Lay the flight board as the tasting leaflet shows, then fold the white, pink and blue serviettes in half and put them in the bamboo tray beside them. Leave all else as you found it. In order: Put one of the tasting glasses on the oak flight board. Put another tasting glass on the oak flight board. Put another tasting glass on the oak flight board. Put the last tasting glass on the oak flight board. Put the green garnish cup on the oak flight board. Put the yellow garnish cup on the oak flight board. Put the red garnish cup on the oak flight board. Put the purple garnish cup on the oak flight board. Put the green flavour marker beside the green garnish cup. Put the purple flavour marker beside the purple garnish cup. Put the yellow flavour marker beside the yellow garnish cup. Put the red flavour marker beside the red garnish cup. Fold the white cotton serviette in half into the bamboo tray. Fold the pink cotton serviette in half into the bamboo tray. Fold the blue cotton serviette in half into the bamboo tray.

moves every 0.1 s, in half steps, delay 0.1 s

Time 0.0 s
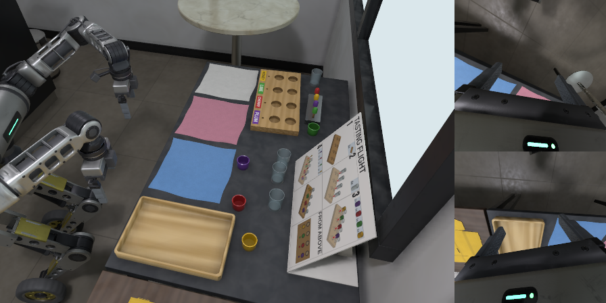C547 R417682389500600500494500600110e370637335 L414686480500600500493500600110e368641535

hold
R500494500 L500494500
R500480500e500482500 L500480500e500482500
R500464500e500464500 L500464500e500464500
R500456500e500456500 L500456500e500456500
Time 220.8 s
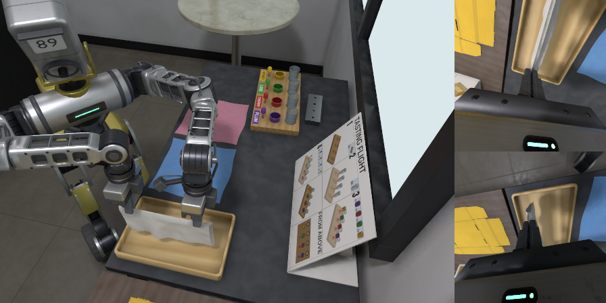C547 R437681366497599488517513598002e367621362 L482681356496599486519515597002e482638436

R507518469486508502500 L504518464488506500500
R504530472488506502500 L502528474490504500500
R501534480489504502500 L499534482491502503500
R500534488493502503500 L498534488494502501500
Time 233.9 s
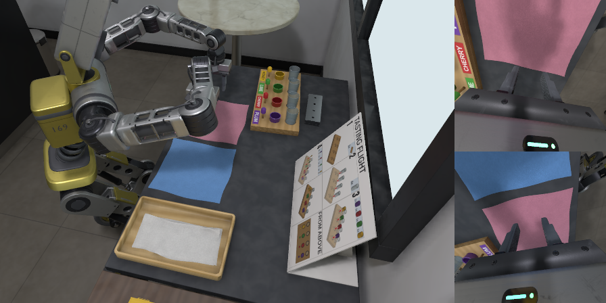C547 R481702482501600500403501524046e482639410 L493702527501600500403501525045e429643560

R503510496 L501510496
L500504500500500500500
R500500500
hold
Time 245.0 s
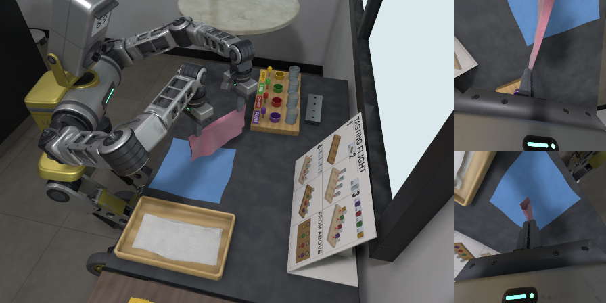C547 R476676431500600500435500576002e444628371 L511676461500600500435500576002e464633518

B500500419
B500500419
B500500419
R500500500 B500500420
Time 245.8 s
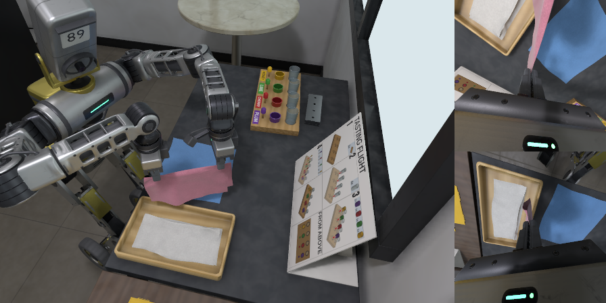C547 R447676386500600500481500598002e385628350 L493676395500600500481500598002e480633465

B500500436
B500500442
B500500447
R502500500 B500500453
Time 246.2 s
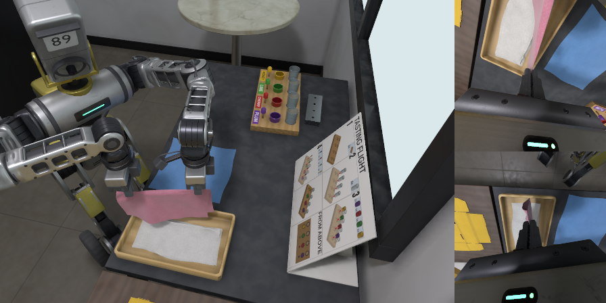C547 R434676376500600500498500600002e369628350 L480676377500600500498500600002e479633450

B500500460
B500500467
L502500502 B500500474
B500500482
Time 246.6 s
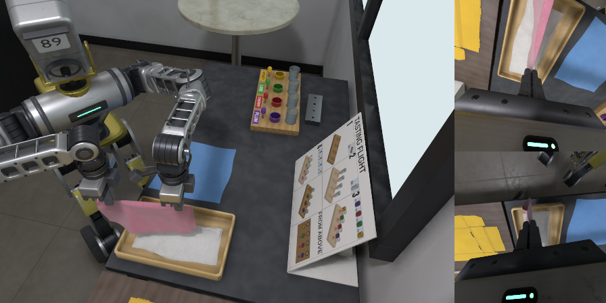C547 R423676370500600500510500600002e355628352 L469676366500600500510500600002e477633437

R502500502 B500500490
L502500500
hold
hold
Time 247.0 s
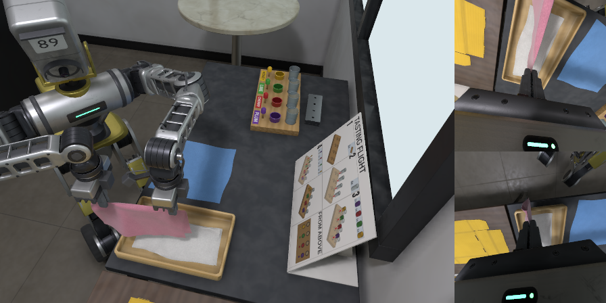C547 R421676369500600500512500599002e351628353 L467676363500600500512500599002e476633434

hold
hold
hold
hold
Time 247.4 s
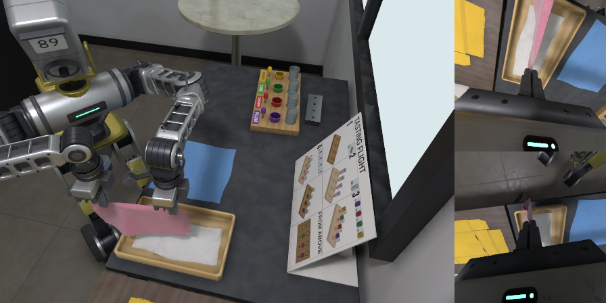C547 R421676369500600500512500599002e351628353 L467676363500600500512500599002e476633434

hold
hold
hold
hold
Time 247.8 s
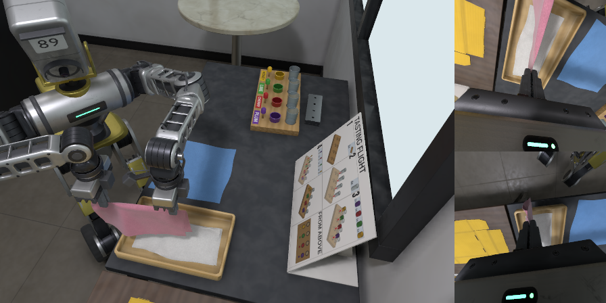C547 R421676369500600500512500599002e351628353 L467676363500600500512500599002e476633434

hold
hold
hold
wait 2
R507502497498502500500 L505502495498502500500
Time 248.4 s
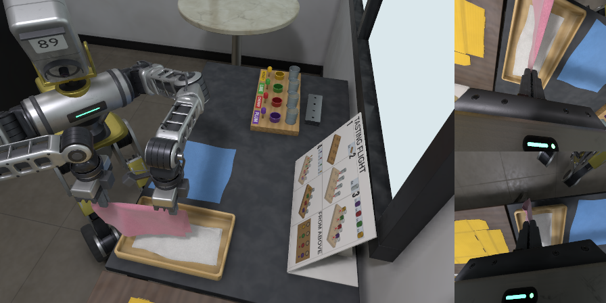C547 R421676369500600500512500599002e351628353 L467676363500600500512500599002e476633434

R513504494496502501500 L512504490496502501500
R518506489496502501500 L519506483496502501500
R523506485494504501500 L524506480494504501500
R525506486492506501500 L524506478492506501500
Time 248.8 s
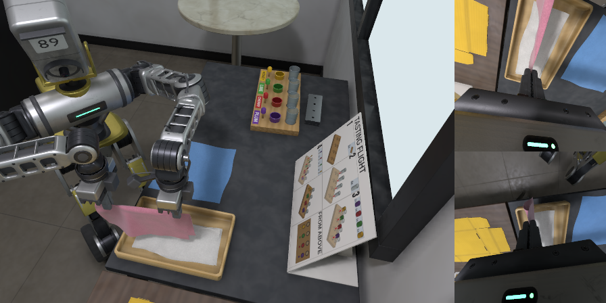C547 R425677367499600496514504599002e355628354 L470677360499600496515504599002e476635433

R527506486492506501500 L526506478492506501500
R525508486494504501500 L524506478492504501500
R525508486494504501500 L524508478492504501500
R525506486492506501500 L524508478492504501500
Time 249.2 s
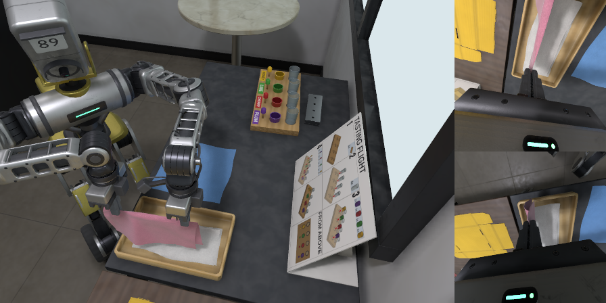C547 R431679364498600491518509598002e361628355 L476679355498600490518510598002e475637431

R525506486492506501500 L524506478492504501500
R525506486492504501500 L524508478494504501500
R525508486491504503500 L524510478494504501500
R521514483491504503500 L520514479492504501500
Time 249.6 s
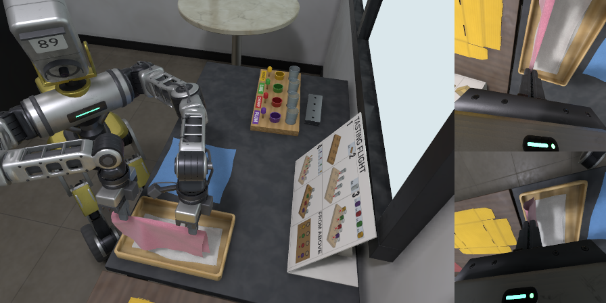C547 R436680361497599486521515597002e365628357 L480680351496599486521514597002e474639429

R515520484489504502500 L513518480490504500500
R506526487489502502500 L505526483489502502500
R500530490489500502500 L500528488489500502500
R499530496490500500500 L501530494489500502500
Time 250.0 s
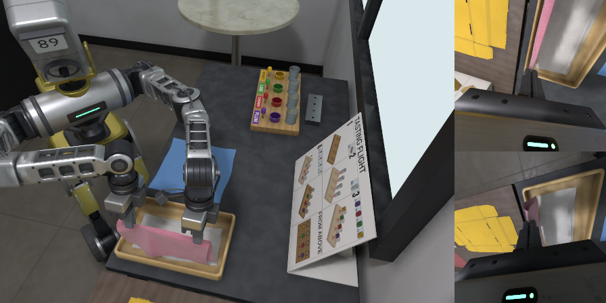C547 R438685358494597478523522595002e370629358 L483685347495598479523522595002e474642428

R502530502490500500500e510500504 L502530502489500502500e536508528
R503530509491500503500 L502528511489500502500
R504526515491500503500 L504526515489500502500
R503524519491500503500 L505524519489500502500
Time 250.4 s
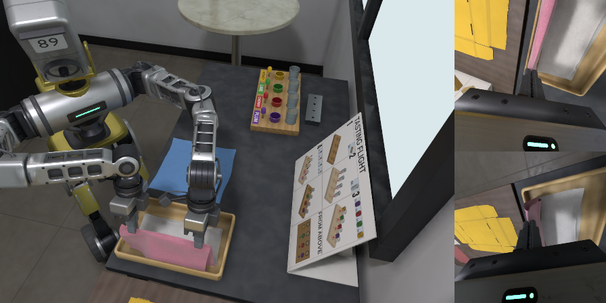C547 R438692358493596471523530593002e372630359 L483691348494595471522530593002e481645434

R503522521491500503500 L505520521491500503500
R504520523491500503500 L504520523491500503500
R504520523491500503500 L504520523491500503500
R504520523491500503500 L506520523491500503500
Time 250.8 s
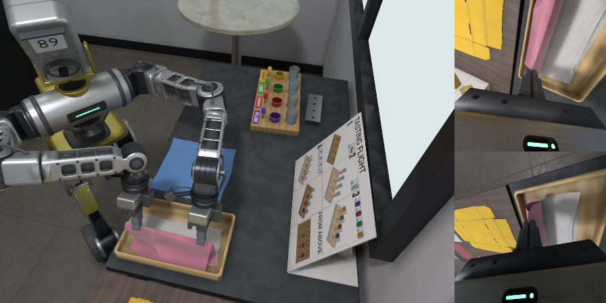C547 R439696363492593465522536591002e376631361 L484696353492593464522537590002e490648443

R505520521492500501500 L505520521494500501500
R504520523492500501500 L505522521494500501500
R504520523493500503500 L506522523493500503500
R504522523493500503500 L506520523491500503500
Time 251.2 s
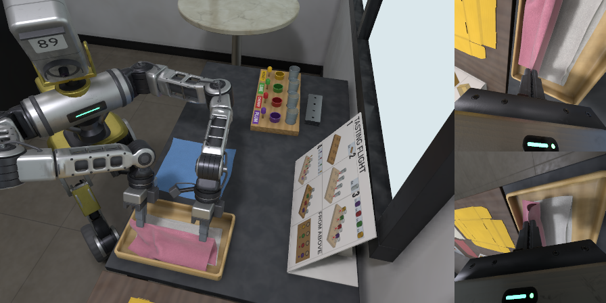C547 R440701368491591459521542588002e381632363 L485701357491591459521542588002e495650451

R505522521494500501500 L507520521492500501500
R505520521492500501500 L505522521494500501500
R504520523491500503500 L504522523493500503500
R504520523493500503500 L506520523491500503500e513506533
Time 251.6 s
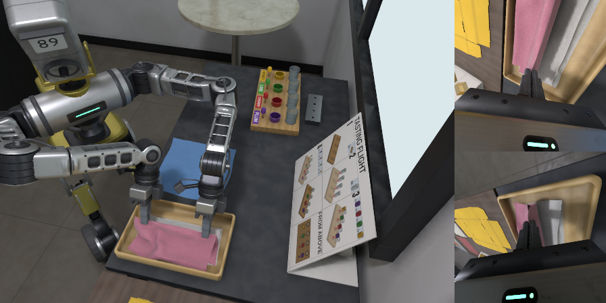C547 R442706373489588454521548586002e386633367 L486706362489588454520547586002e499654458

R505520521494500501500 L507520521492500501500
R505522521492500501500 L505518521494500501500
R504522523491500503500 L504520523493500503500
R504518523493500503500 L506520523491500503500
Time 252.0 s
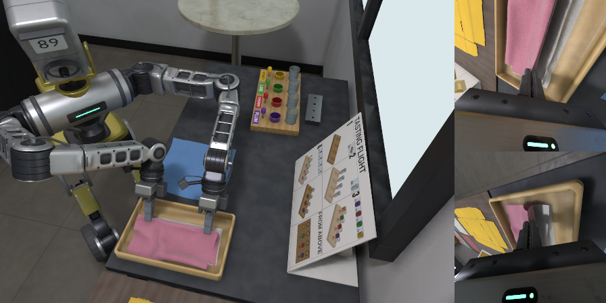C547 R443711378488585449520553583002e392636371 L487710367488585449520552583002e501656466

R504516523494500501500 L507516521492500501500
R503512519494500501500 L503512519494500501500
R502508514496500501500 L502510512496500501500
R501504506498500502500 L503504507
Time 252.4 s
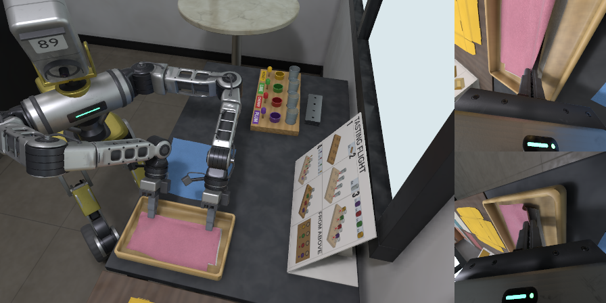C547 R444714382487582445519557580002e396638375 L488714372487582444519557580002e503658473

hold
hold
hold
R500498502500500500520 L500498500500500500520
R502496502 L500496502
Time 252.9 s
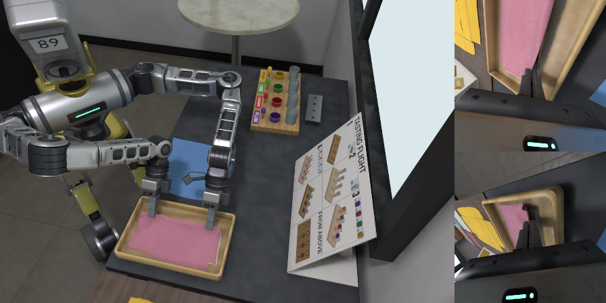C547 R444714383487582444519557580003e397638376 L488714372487582444519557580003e503659474

R502496502 L500496502
hold
hold
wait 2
R501494504 L501494504
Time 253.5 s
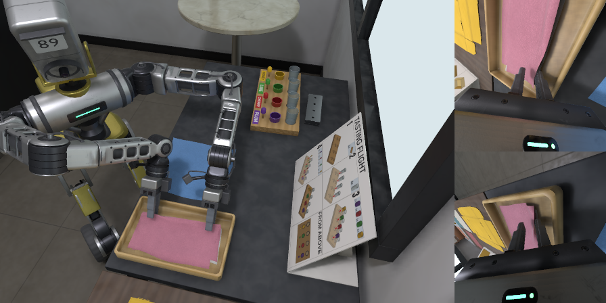C547 R444713383487582444519558580022e398638377 L488713373487582444519557580022e503659474

R501490508 L503490509
R503488509 L502486511
R502486511 L500486510
R504480515 L504482513
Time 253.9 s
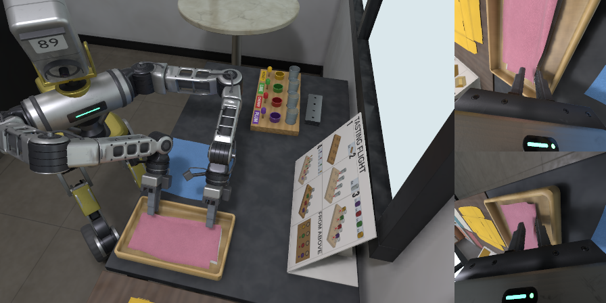C547 R444711385487582444519557580022e398637377 L489711374487582444519557580022e504658476

R505476521 L505476519
R505468529504500499500 L505468531504500499500
R506460539506500499504 L505462541506500499504
R504460549511500498500 L504462549512500498500
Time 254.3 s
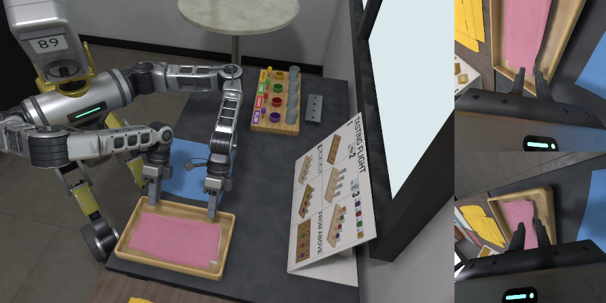C547 R445705391487583446519556581022e398635379 L490705380487583446519556581022e504656481

R505466556517500497503 L505466554517500495507
R503470557521500495500 L505468558521500495500
R505472559523500494505 L505472559523500496505
R506480564523500494500e501492506 L506480564523500496500e496476522
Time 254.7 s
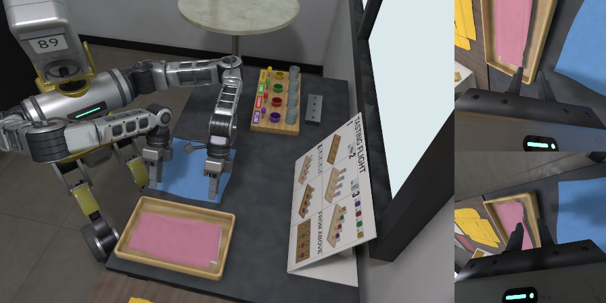C547 R446697403490590457521544587034e398632381 L491697392490590457521544587034e504652487

R506490566523502496505 L506490566523502494506
R505498568521502495500 L505498568523502494500
R507506568521500495506 L506506566523500496505
R507508568523500496500 L507508566521500495500
